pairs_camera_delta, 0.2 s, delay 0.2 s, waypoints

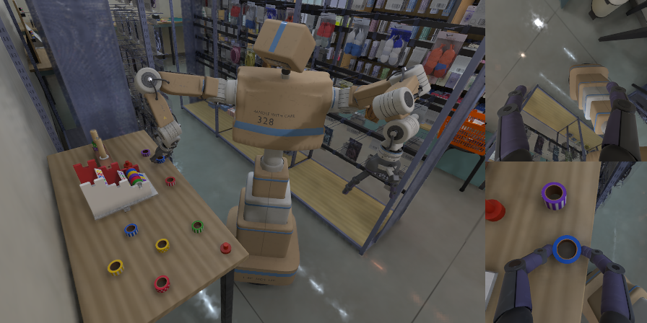R -419 -13 1244, -45 40 80, 70 -41 59, 41, tips 0 -28 146, 0 29 146. L 411 101 792, -5 80 60, -100 -9 4, 126, tips 0 75 146, 0 -74 147. Base. Camera 772, 5 -80 -60

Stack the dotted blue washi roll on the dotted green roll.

R: position x=-25 y=-28 z=-17 rotation rx=+0.0 ry=-0.4 rz=-0.4 grip=-17 thumb thumb_x=+0 thumb_y=+10 thumb_z=-3 index index_x=+0 index_y=-17 index_z=-5 | L: position x=+0 y=+0 z=+0 rotation rx=-0.1 ry=+0.0 rz=+0.0 | base forward=+0 left=+0 turn_left=-0.1
